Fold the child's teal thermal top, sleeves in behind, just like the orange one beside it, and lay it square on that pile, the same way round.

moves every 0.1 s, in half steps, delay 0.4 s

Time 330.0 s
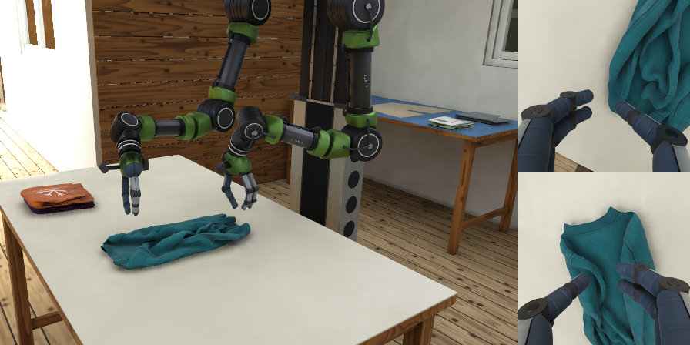C517 R419621556507596473460528588032t500475645i512524647m488524647e468575650 L493622571512598487420517557026t500522646i512479646m488479647e580581599

R480480529506528502500 L517484459502478506500
R480480529506530502500 L517486455502478506500
R480482531506530502500 L517486451502478506500
R480482531508530500500 L519486447502478504500
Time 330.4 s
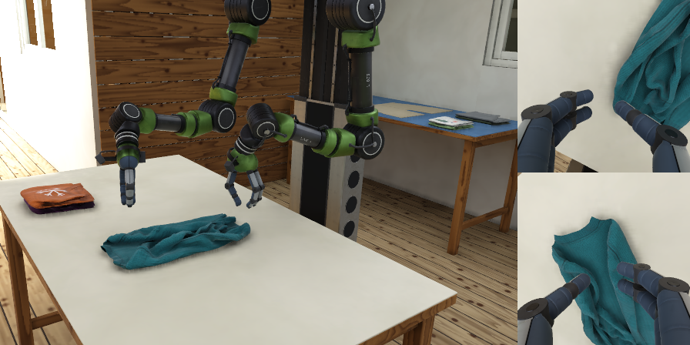C517 R415618561503598478472522593032t500475645i512524647m488524647e469576651 L496618565508599491413511548026t500522646i512479646m488479647e581580602

R482484531508530500500 L516486443502478504500
R482484531508528500500 L516488441502480504500
R482486531506528502500 L514488441502480504500
R484488529506526502500 L514490441502480504500
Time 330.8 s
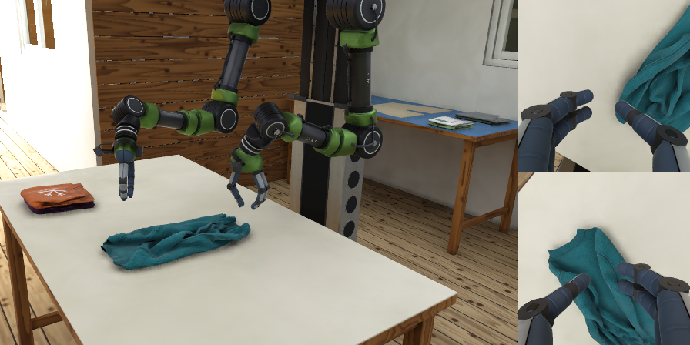C517 R412615566499598482488518598032t500475645i512524647m488524647e470577654 L499616557506600494407508537026t500522646i512479646m488479647e579581603

R486488529506526502500 L514492443502482504500
R488490527506524502500 L515494445502482504500
R488490525506522502500 L513494447500484504500
R487494523504520500500 L513494451500484504500
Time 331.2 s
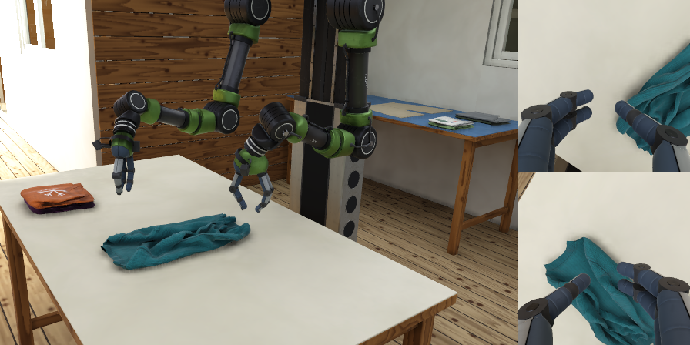C517 R409613571497599486503514599032t500475645i512524647m488524647e471578655 L501614548504600496404505527026t500522646i512479646m488479647e576581603

R489494523504518500500 L511494453500486504500
R491496521504516500500 L511496457502488502500
R491496519504514500500 L510498461502490502500
R493496516504514502500 L508498463500490502500
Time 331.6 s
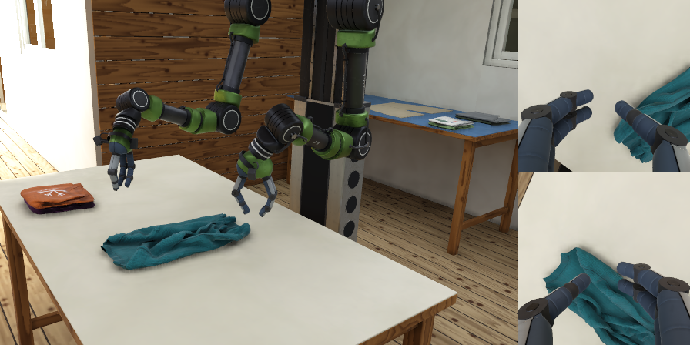C517 R406611576494599490518511598032t500475645i512524647m488524647e472578657 L503613537502600498401502516026t500522646i512479646m488479647e571582600

R493496516502512502500 L508500467500490502500
R495498512502510502500 L506498476
hold
L502498496500498500500
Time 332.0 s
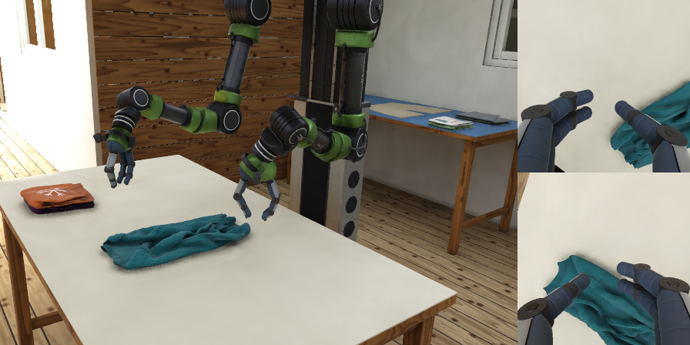C517 R404611578494600492526509596032t500475645i512524647m488524647e473578657 L504613531501600500400501510026t500522646i512479646m488479647e569582598

hold
R502498502
hold
L502498504t500503500i500497501m500497500
